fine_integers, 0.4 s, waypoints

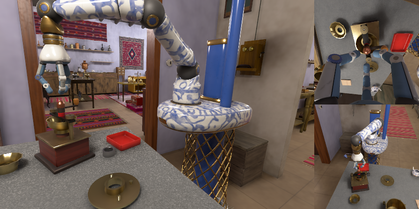R 627 -33 1052, -1 2 -100, -96 28 1, 36, tips 0 -26 147, 22 13 147, -23 13 147. Base. Camera 641 644 1140, -52 -83 -22, -85 53 4
62667,-3296,105181,-18815,25095,323,3609,0,-2606,14662,2250,1288,14675,-2261,1315,14663,0,0,0

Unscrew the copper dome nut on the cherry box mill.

62529,-3096,100714,-18772,25179,262,2701,0,-2106,14662,1750,988,14675,-1861,1016,14663,-8,23,1
